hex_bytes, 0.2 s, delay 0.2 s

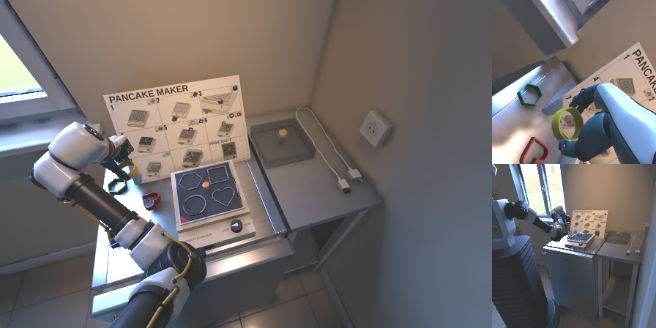R -349 511 412, 16 98 7, -45 1 89, 51, tips 15 13 124, 24 80 126, 6 79 125, -10 43 56, -22 42 51. Base. Camera 1503, 0 77 64, 100 0 0

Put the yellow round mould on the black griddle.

8098108068008008009D88008008008008008008008008008008008008008008007DE8007D7
